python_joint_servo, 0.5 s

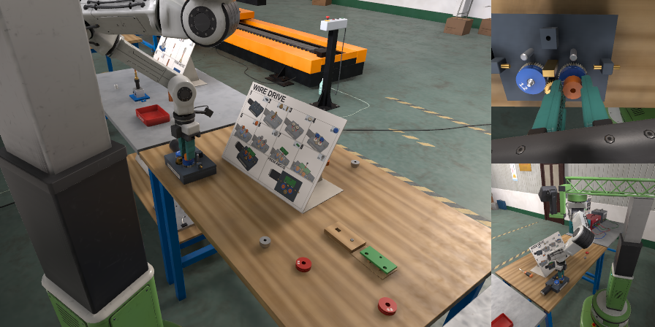R joints -110 92 142 131 -51 -52 156, 406 193 84, -1 1 -100, -19 -98 -1, 23. Torso joints 596. Base. Camera -356 -567 695, 70 48 -52, 57 -82 0
arm.servo_j([-1.915, 1.608, 2.484, 2.289, -0.890, -0.911, 2.730])
arm.gripper.move(0.023)
torso.move(0.596)
base.move(0.000, 0.000, 0.000)

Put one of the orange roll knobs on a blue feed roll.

arm.servo_j([-1.915, 1.604, 2.482, 2.290, -0.881, -0.914, 2.721])
arm.gripper.move(0.038)
